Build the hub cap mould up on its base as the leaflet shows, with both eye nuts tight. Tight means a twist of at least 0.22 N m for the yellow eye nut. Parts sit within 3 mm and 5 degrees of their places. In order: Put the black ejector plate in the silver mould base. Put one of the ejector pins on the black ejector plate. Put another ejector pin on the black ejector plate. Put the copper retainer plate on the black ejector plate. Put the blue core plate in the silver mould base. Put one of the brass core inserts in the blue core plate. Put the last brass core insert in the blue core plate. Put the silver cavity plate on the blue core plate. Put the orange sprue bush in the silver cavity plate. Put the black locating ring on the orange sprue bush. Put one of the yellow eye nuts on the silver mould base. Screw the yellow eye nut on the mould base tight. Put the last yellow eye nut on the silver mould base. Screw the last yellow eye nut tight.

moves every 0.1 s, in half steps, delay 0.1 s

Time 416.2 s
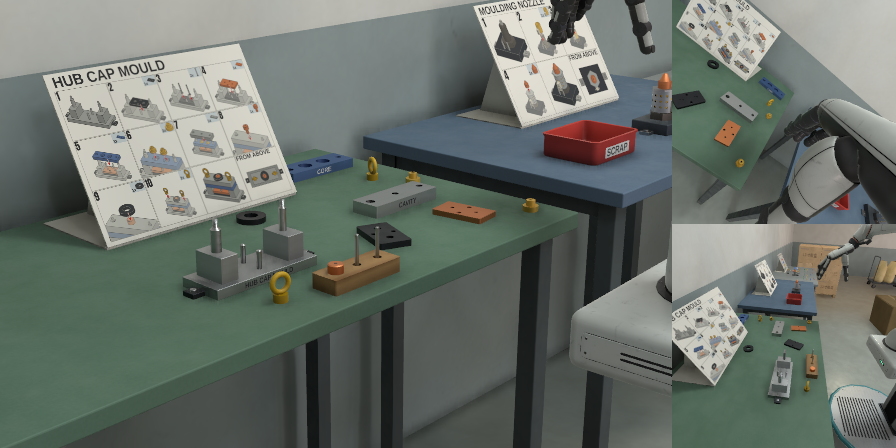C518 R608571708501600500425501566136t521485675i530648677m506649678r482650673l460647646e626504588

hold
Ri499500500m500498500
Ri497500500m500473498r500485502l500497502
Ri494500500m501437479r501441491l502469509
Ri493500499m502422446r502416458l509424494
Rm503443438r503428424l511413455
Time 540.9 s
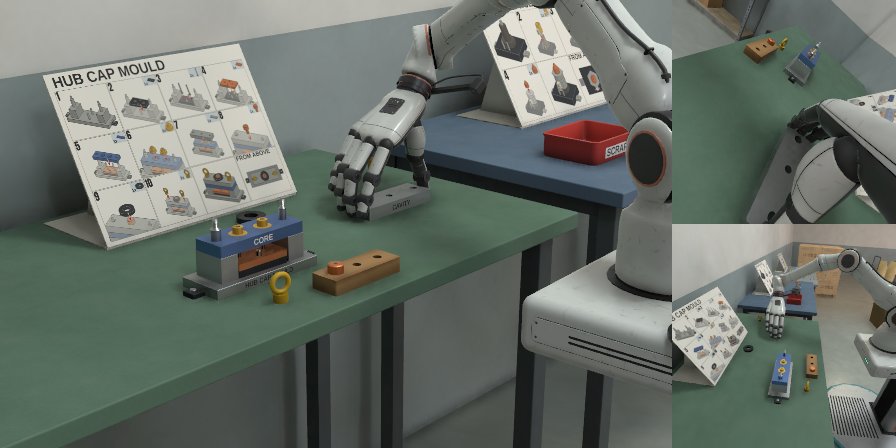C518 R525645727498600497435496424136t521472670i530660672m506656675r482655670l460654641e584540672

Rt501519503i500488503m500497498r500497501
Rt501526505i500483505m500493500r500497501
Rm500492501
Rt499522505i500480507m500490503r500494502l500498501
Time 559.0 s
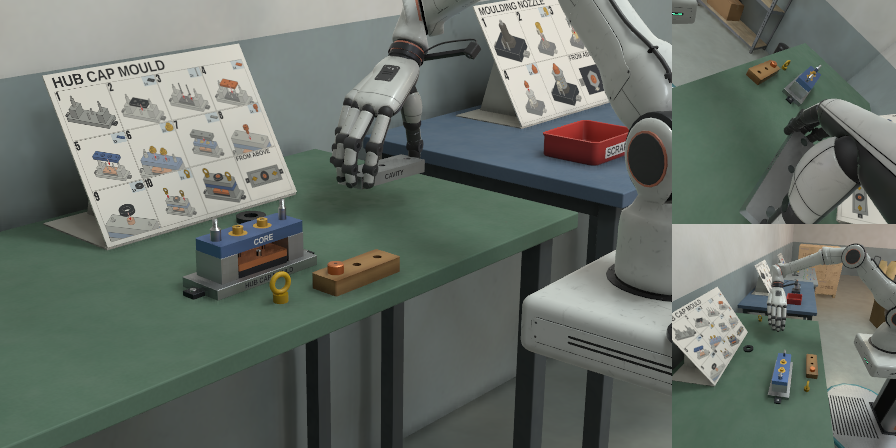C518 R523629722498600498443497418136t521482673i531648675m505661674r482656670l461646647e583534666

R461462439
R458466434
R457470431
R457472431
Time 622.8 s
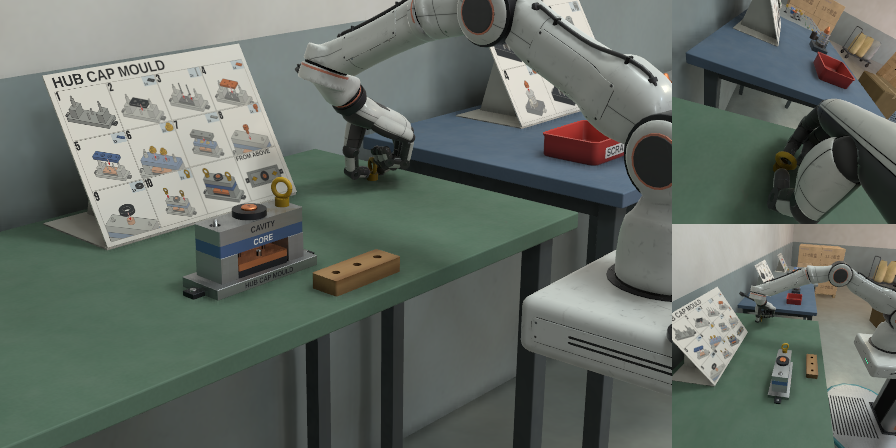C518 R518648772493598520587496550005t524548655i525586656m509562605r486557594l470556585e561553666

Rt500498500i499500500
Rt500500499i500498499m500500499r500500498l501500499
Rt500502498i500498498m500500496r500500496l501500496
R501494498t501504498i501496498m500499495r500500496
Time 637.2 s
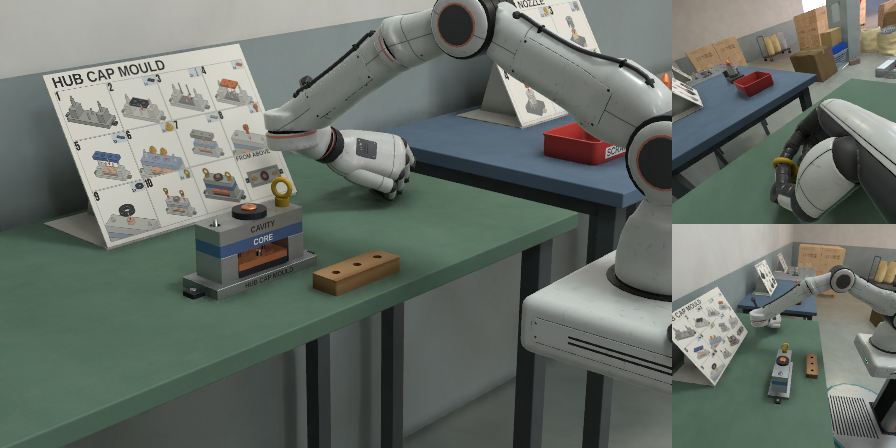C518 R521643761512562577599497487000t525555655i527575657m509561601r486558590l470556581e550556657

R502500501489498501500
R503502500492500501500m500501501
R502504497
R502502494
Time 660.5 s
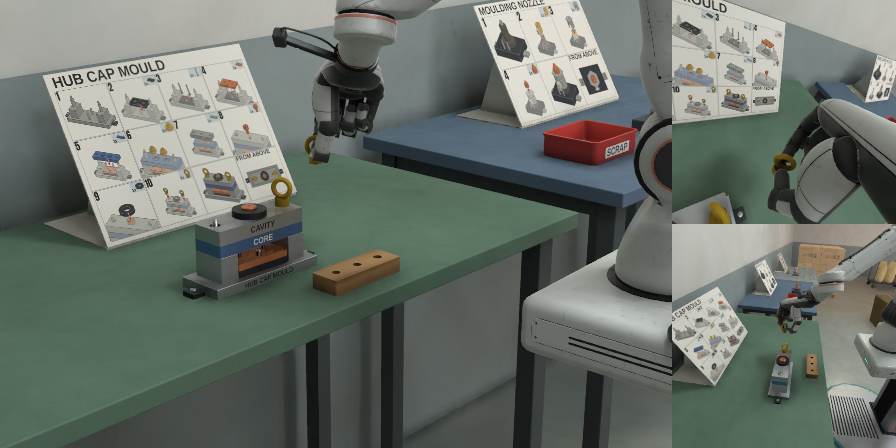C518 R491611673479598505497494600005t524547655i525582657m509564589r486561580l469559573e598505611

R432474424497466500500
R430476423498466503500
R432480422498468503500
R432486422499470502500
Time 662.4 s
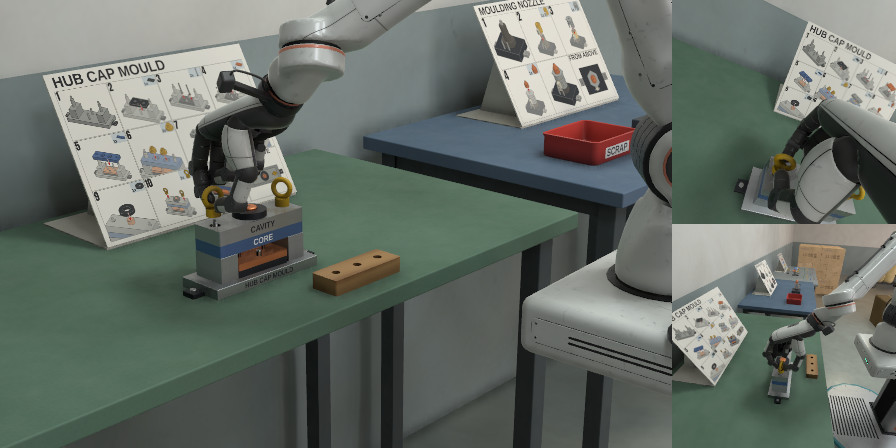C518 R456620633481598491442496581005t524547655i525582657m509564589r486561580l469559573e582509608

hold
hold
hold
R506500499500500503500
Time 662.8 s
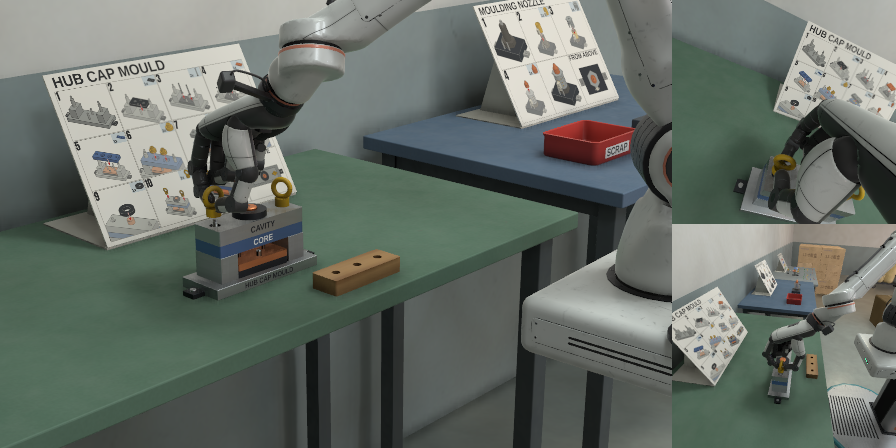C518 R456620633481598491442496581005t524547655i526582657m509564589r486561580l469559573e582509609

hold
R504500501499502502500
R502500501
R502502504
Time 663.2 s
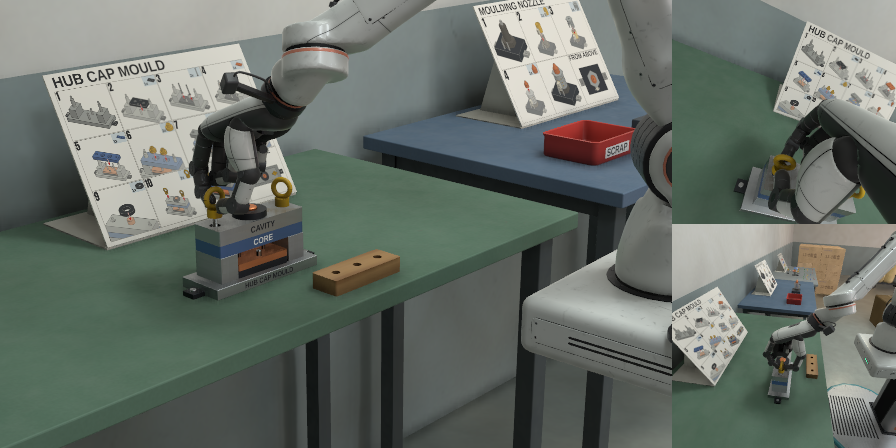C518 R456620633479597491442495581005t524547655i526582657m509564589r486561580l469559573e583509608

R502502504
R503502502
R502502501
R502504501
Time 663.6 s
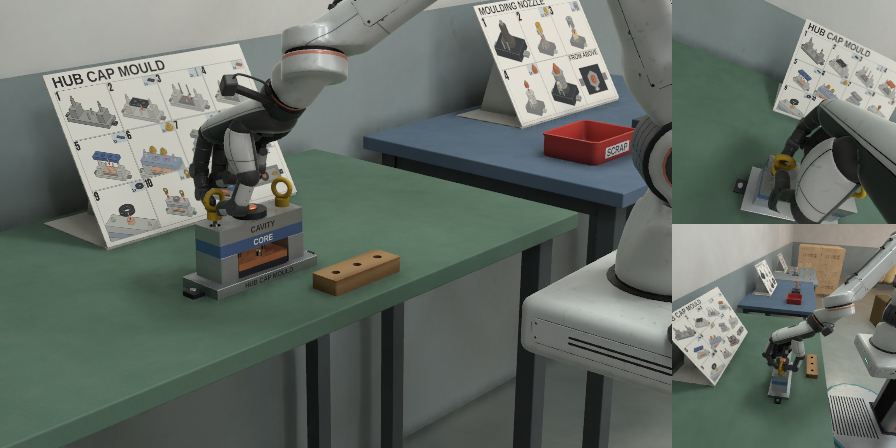C518 R456621634480597491442495582005t524547655i526582657m509564589r486561580l469559573e582509609

R503504500
R503506500
R503504500
R503498500
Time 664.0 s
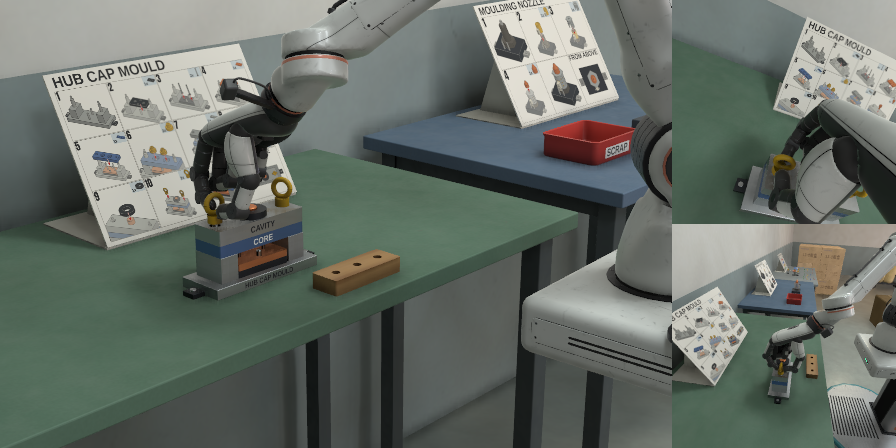C518 R456622634479597491442495582005t523547655i526582657m509564589r486561580l469559573e582509609

hold
hold
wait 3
R504498498500518500500
R505498496500540500500
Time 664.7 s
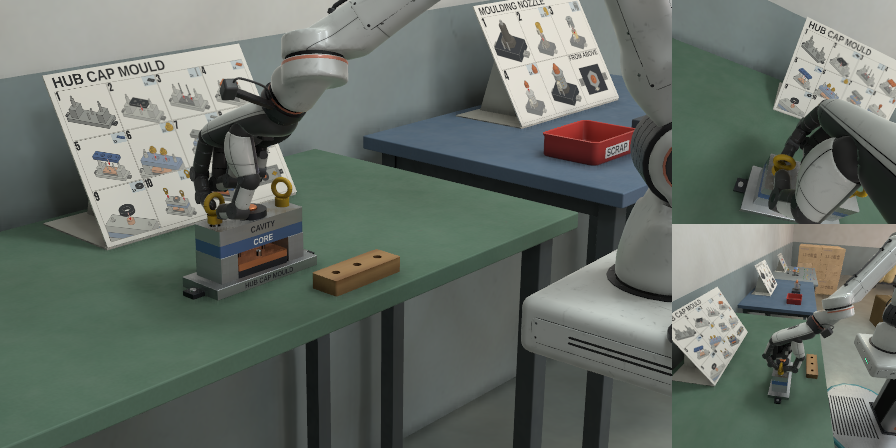C518 R456622634479597491444495583005t523547655i526582657m509564589r486561580l469559573e582509609

R504498495500560500500
R505498494500576500500
R503498492501578498500
R502500494500572497500
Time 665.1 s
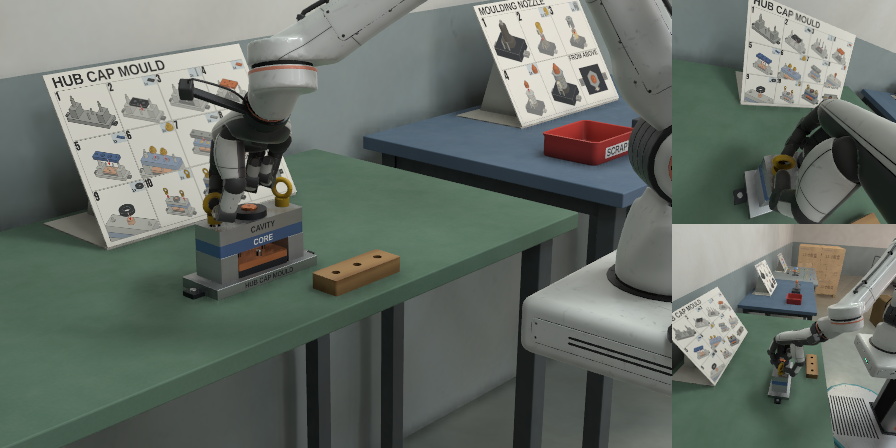C518 R457622634477597502489496599005t523547655i526582657m509564589r486561580l469559573e574513605

R502500494500554497500
R502500497501534498500
R502500497500516500500
Rt503507498i500494497
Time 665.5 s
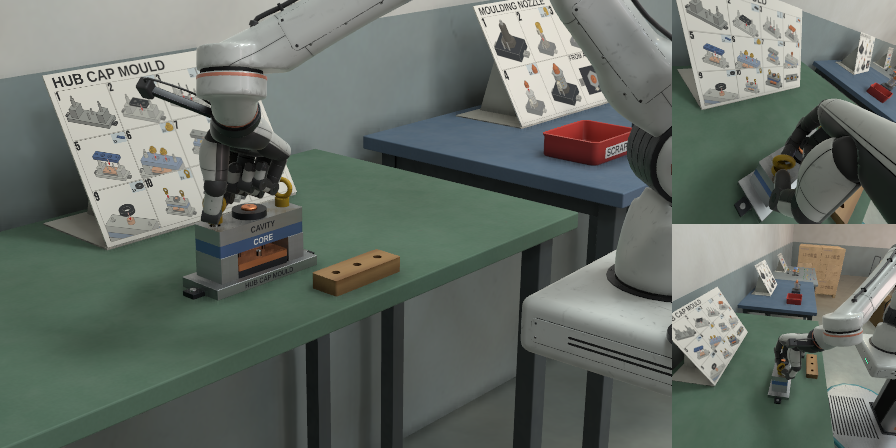C518 R457622633480597510524495597005t523547655i526582657m509564589r486561580l469559573e562520602

hold
hold
Rt501504498i501496498
R502498501t500500499i501499500
R500496500501500498500t499499500i501500500
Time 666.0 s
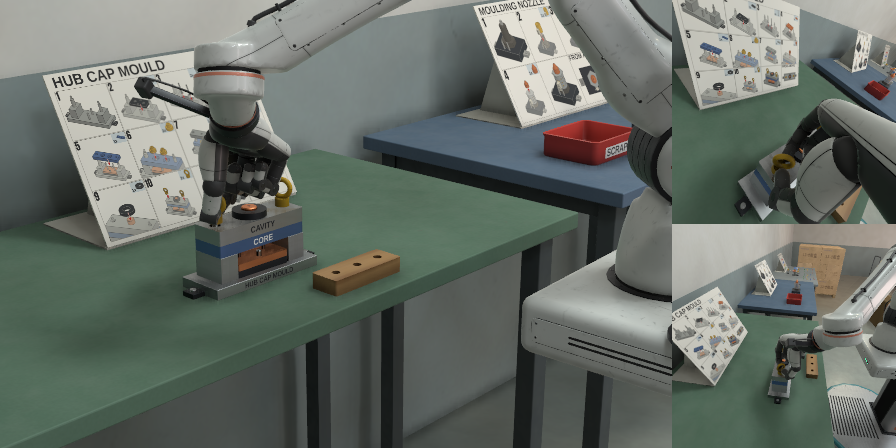C518 R457622633480597510525495597004t524548655i526583657m509564589r486561580l469559573e561521602

R500494497502502497500t499498500i500502500
R498492496505502494500t500497500
R499490494510502490500t500496500i500502499
R498490493511502489500t500493500i499508499m500499505r500498503l500499502
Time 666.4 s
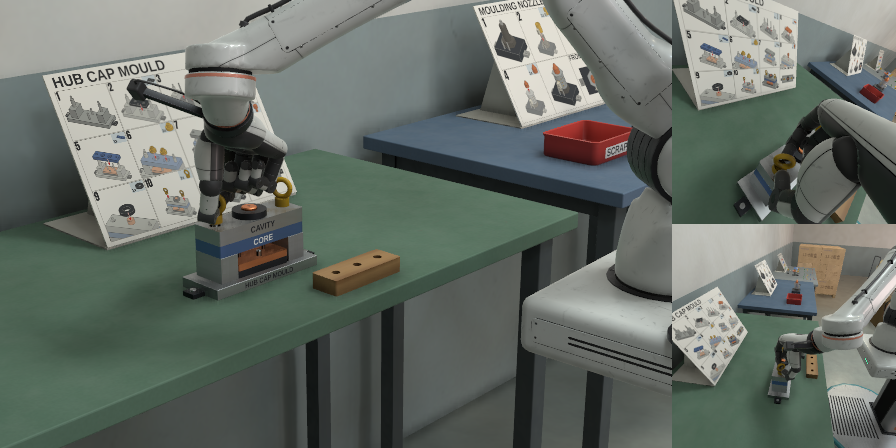C518 R456621633484598513525491596008t523546655i526585657m509564589r486561580l469559573e559522601

R496490492513502487500t500489500i498513500m500498510r500496505l501496504
R496490492512500484500t499485506i497516503m500497511r500495507l501497507
R496490492512500484500t496485514i497517513m500499510r500498508l501499504
R496488492513502487500t498485519i498516520m500500506r500500506l501500503
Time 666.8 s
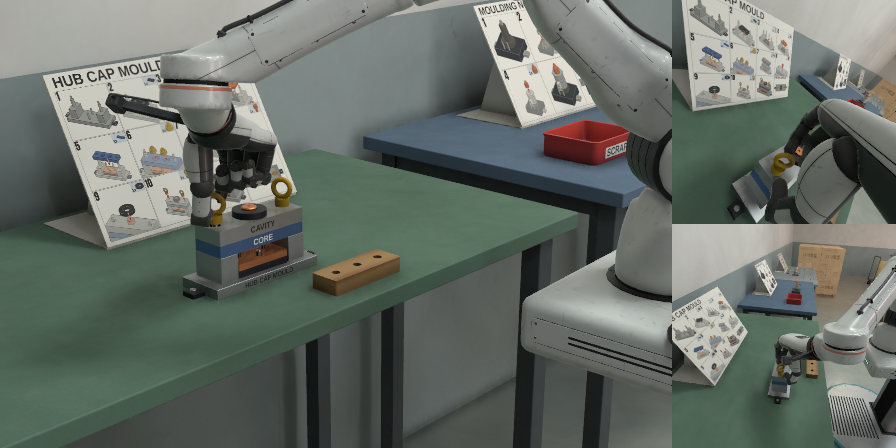C518 R456619631494597522525480595027t523532658i523600659m509561599r486556586l469555578e554527598

R496488492513502487500t502489515i499511516m500501504r500501505l501500502
R496490492514502485500t502494508m500500502r500500503l500500502
R496492492513502487500t501499503i500501502r500500503l500500502
R498492493510502490500t499500501m500500501l500500503
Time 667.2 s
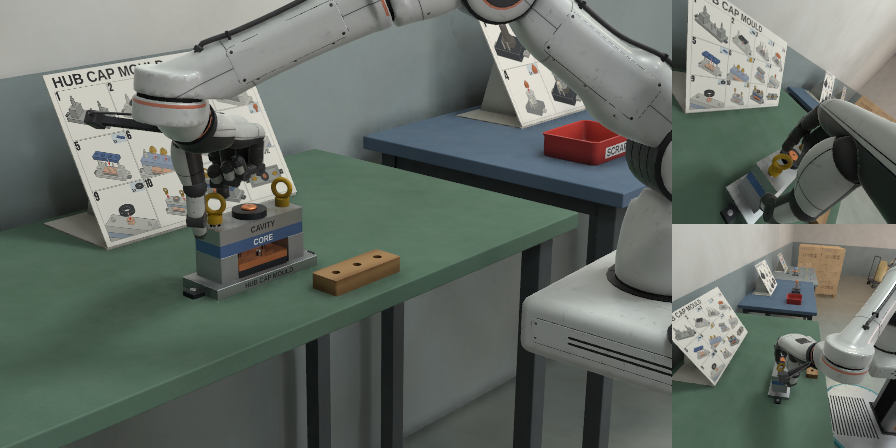C518 R455617630505595532524468592048t523518676i522614678m509562605r486557592l469556581e547534595

R499496494507502491500
R501506493r500500501l501500503
R499518492
R499516489
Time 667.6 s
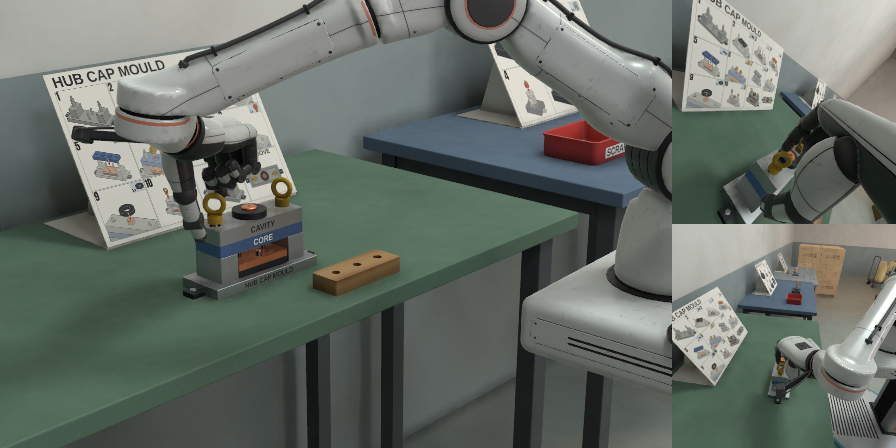C518 R454617628510593536523463590048t522519677i522615678m509562605r486557594l470555584e543539593

R501512488
R509506489
R515502487
R517498478
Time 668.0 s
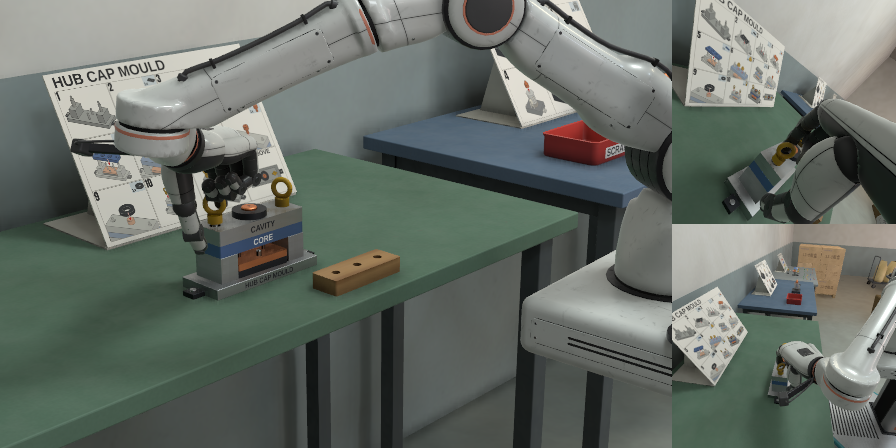C518 R455620626510593536523463590048t522519677i522614678m509562605r486557594l470556585e543541592

R516498469
R504498465
R490498467
R476500476i500496500
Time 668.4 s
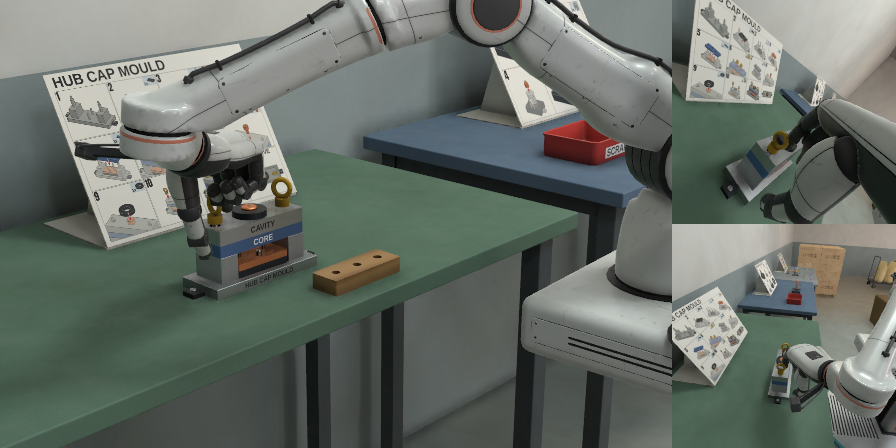C518 R456620619510593536523463590050t522519677i521618678m509562605r486557594l470556585e544540589

R467500490i500495500
R467500507500498500500
R472498524i501498500
R486498535
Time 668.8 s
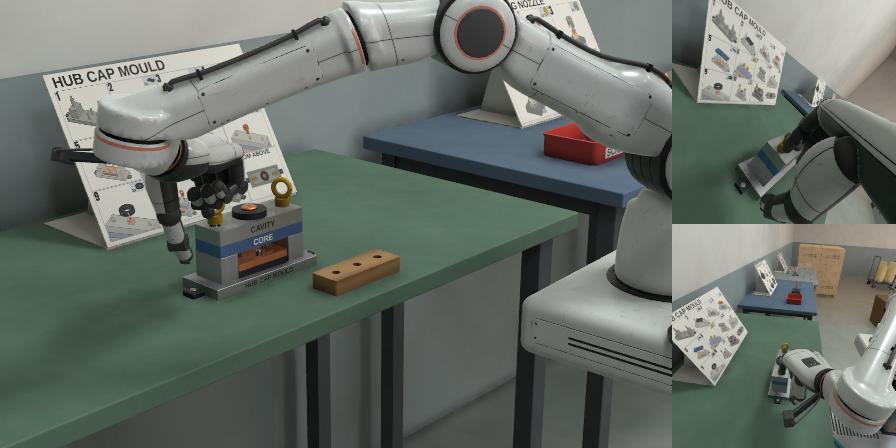C518 R450620618510593536523463590047t522519677i520611678m509562605r486557594l470556585e539547588

R499498540i501502500
R517498536i501504500
R530498526i500507500
R538498509i499508500
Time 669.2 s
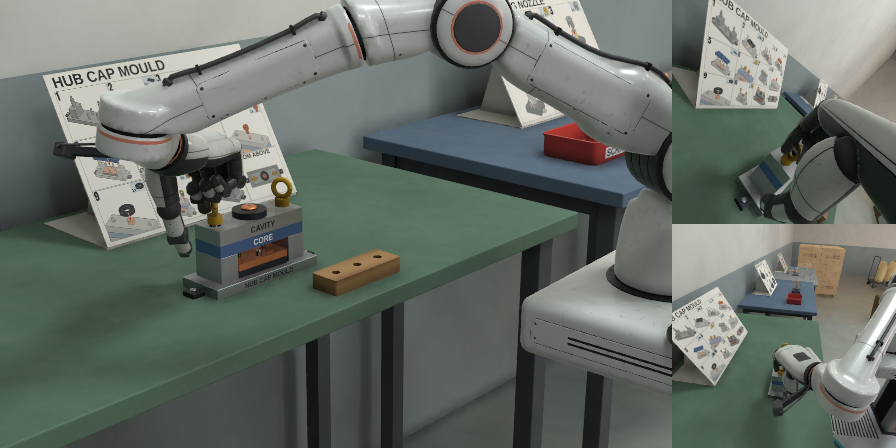C518 R450620625510593536522463590046t522519677i523609678m509562605r486557594l470556585e539546591

R539498492i498507500
R532498479i498504500
R520498468
R503498464i499498500
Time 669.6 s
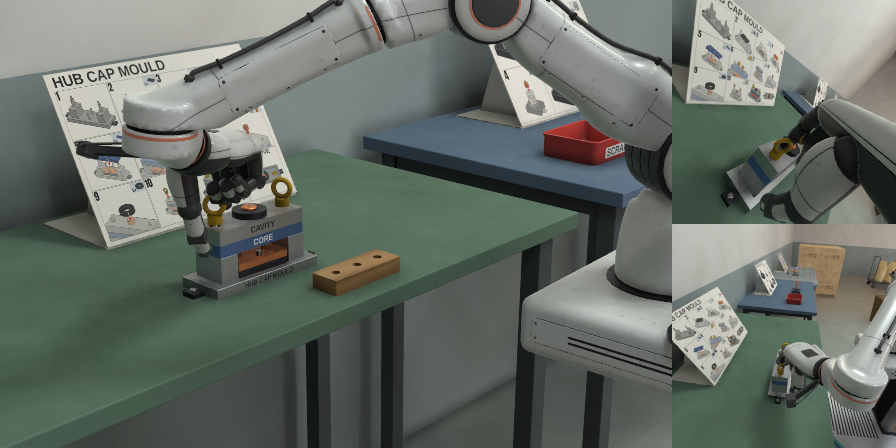C518 R457620623509593536522463590051t522519677i521620678m509562605r486557594l470556585e544539591

R487498467i500495500
R474498478i501494500
R468498493i501493500
R467500513i502494500
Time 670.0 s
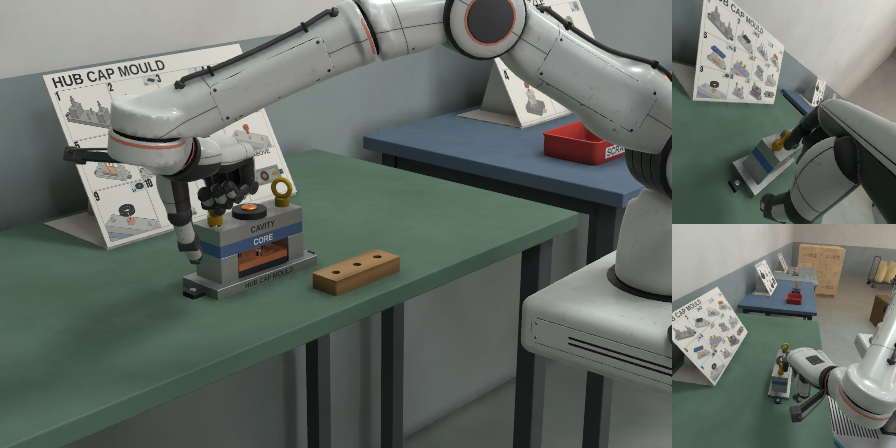C518 R453620617510593536523463590050t522518677i520617678m509562605r486557594l470556585e542543588

R474500528i501496500
R487500536
R503498538i501502501
R520498533i501504501
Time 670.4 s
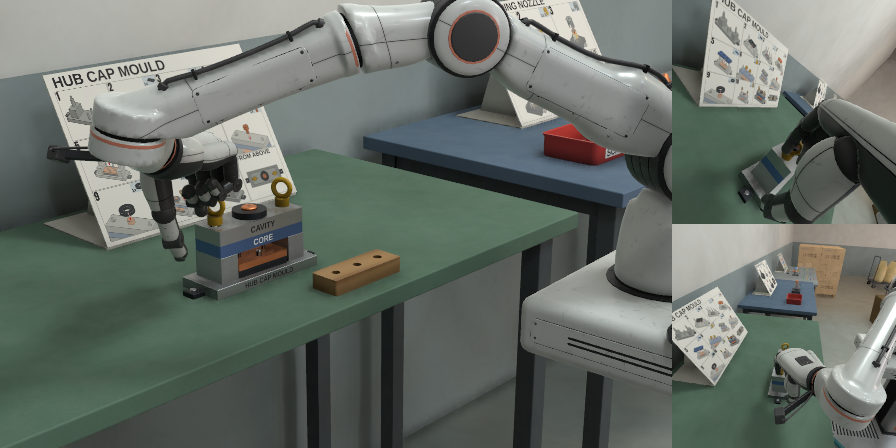C518 R449620622510593536522462590046t522518677i521609678m509562605r486557594l470556585e538549589

R532498525i500506501
R535500510i500509501
R539500492i498508500
R531498476i498504500
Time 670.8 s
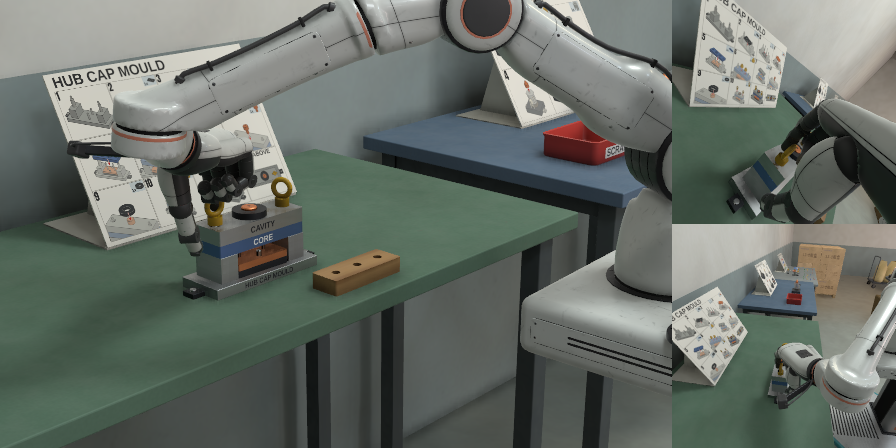C518 R454621625509593536522463590049t522519677i523616679m509562605r486557594l470556585e542542592

R517496465i498501499
R500498464i499498499
R485498468i500496499
R475500480i501494500
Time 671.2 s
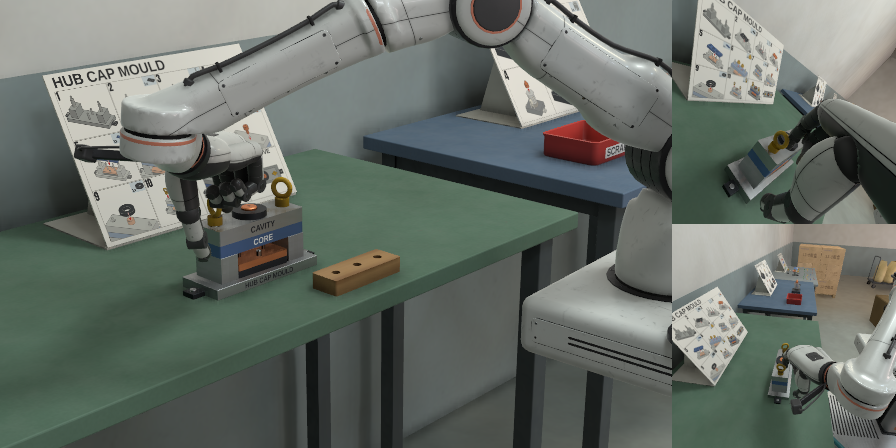C518 R456620619509593536522463590052t522518677i520621678m509562605r486557594l470556585e544540589

R468498495i501493500
R469498514i502494500
R475498529i501497500
R489500537
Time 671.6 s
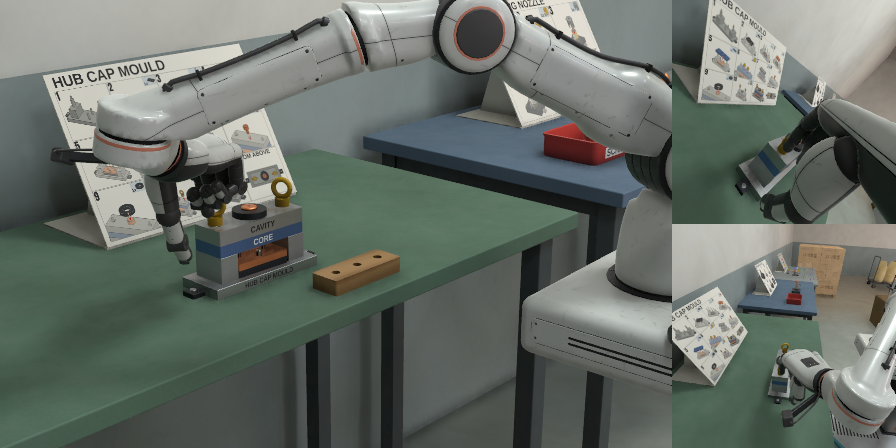C518 R450620618510593536523463590047t522518677i521612677m509562605r486557594l470556585e539547588

R503498538i501502501
R521498532i501504501
R533498523i500507501
R539498505i499507500
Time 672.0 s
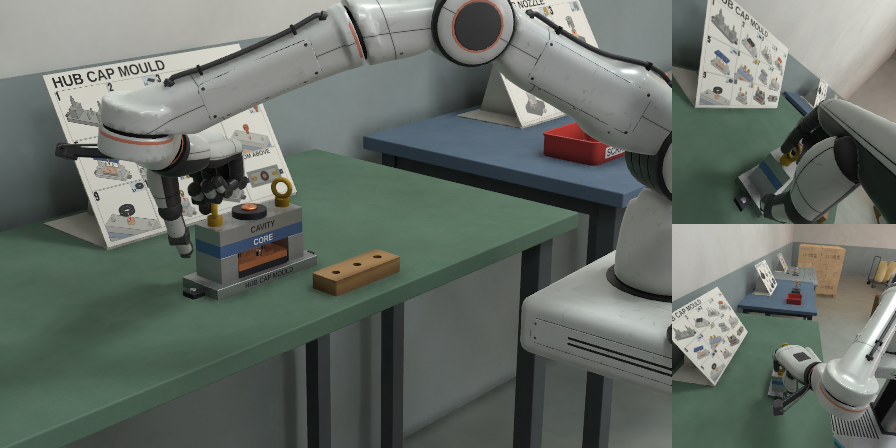C518 R451621625510593536522463590046t522519677i523610678m509562605r486557594l470556585e539546591

R538498487i498506500
R529498472i498503500
R514498465
R497498465i499497500
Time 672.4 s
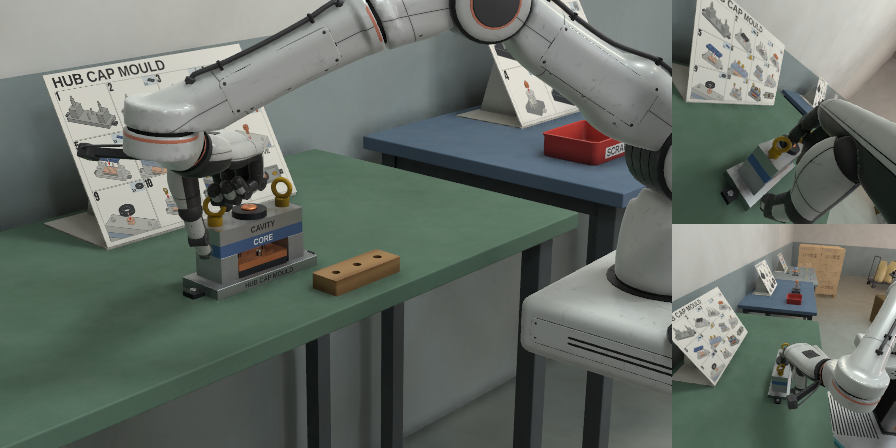C518 R457621622509593536522463590051t522519677i521620678m509562605r486557594l470556585e544539591

R482498471i500495500
R472500484i501494500
R466498499i501493500
R469498517i502495500
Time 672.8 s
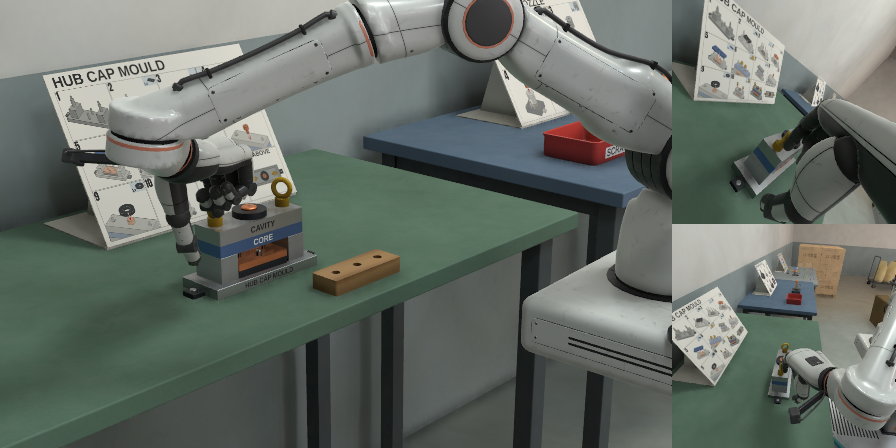C518 R453621617510593536523463590049t522518677i520616678m509562605r486557594l470556585e541544588

R479500530
R492500537
R507498536
R525498530i500505500
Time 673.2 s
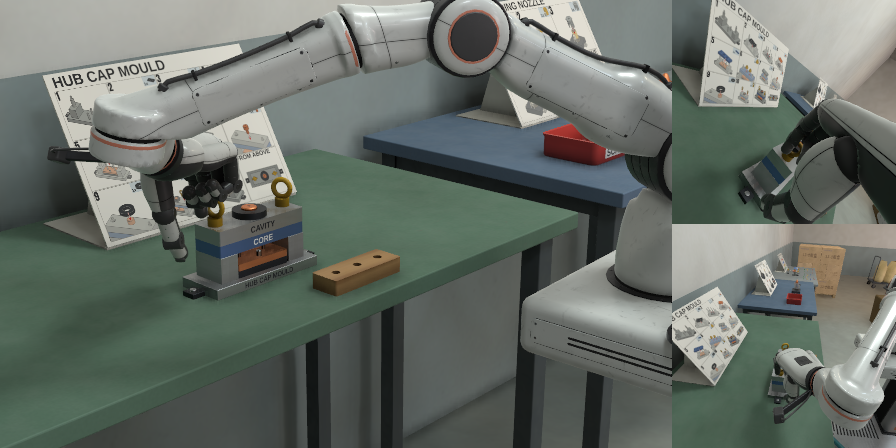C518 R449621622510593536523463590045t522518677i522608678m509562605r486557594l470556585e538549589

R534498521i500508500
R534498509i499508500
R527498498i498506500
Ri498503500
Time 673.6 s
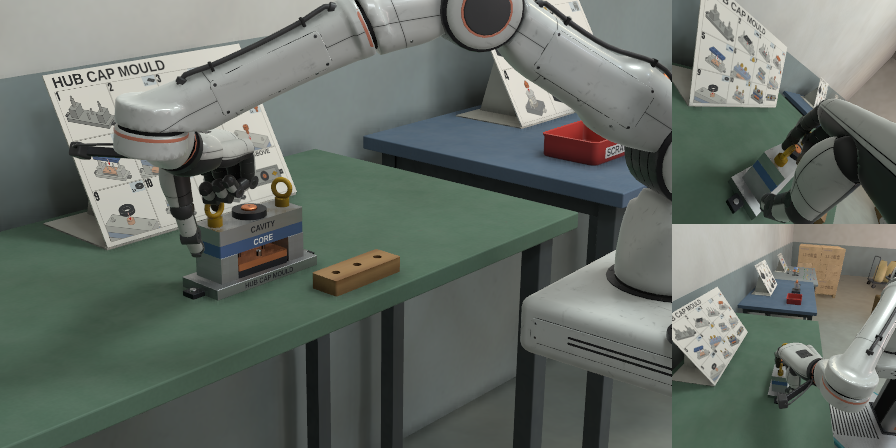C518 R454621626509593536522463590049t522519677i523616678m509562605r486557594l470556585e542541592

R507498498
Ri499499500
hold
Ri499497500
Ri499496500
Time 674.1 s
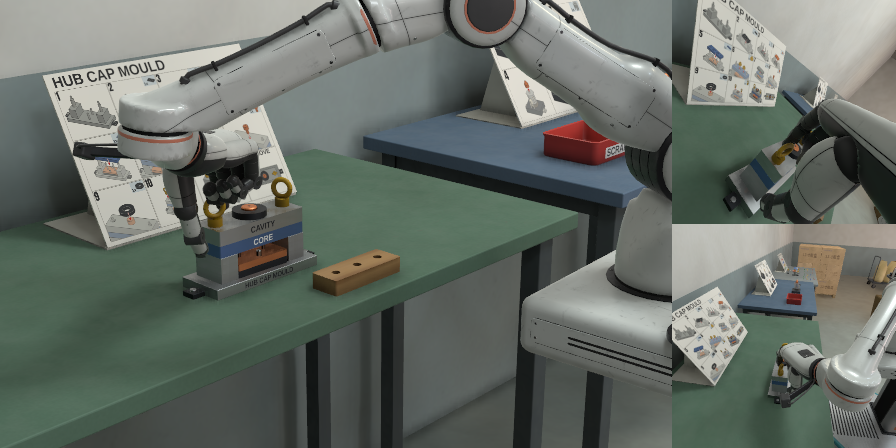C518 R455621626509593536522463590050t522519677i521618678m509562605r486557594l470556585e543540592

R504496498502502501500
R502494497i500496500
R503494492i500496499
R507496491
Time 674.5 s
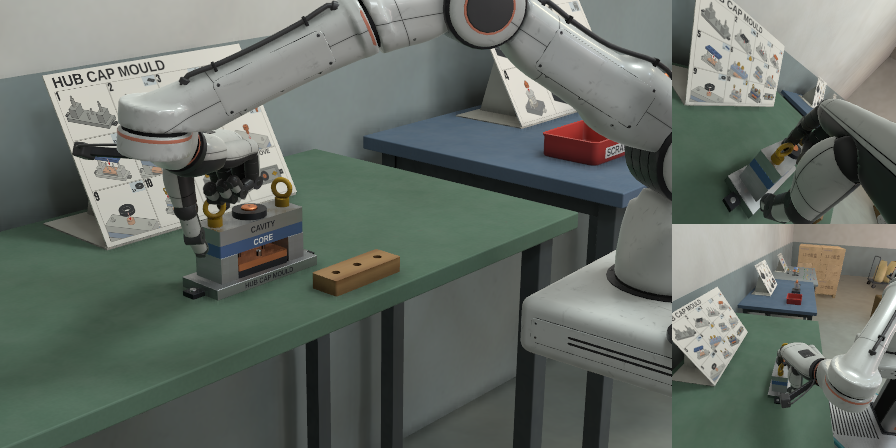C518 R455621625509593536523462590050t522518677i521617678m509562605r486557594l470556585e543541591

R509496489i501495499
R507496488
R505496486i500494500
R504496485
